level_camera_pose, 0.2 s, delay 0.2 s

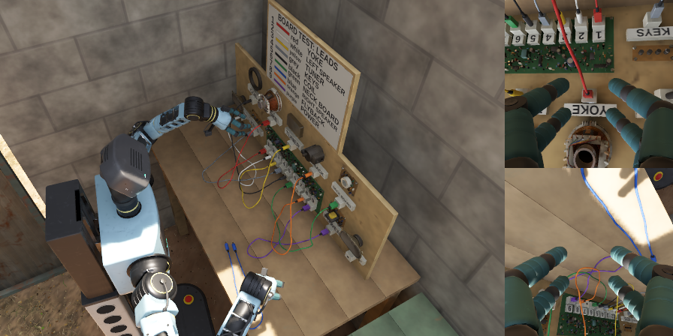R 37 1185 566, 13 88 45, -96 0 28, 44, tips 18 -30 131, 19 30 131, -19 30 131, -19 -31 131. L -39 1062 1160, 75 60 28, -36 2 93, 39, tips 19 28 131, 19 -28 131, -19 -28 131, -19 28 131. Base. Camera 1318, 0 75 66, 100 0 0
R509796391513588545404500528044t500500500i500500500m500500500r500500500 L490765540575560528464502593039t500500500i500500500m500500500r500500500 B500500500

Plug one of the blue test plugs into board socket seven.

R494802417497592539400500492044r500500499 L475780542567574507490501599039r500501500
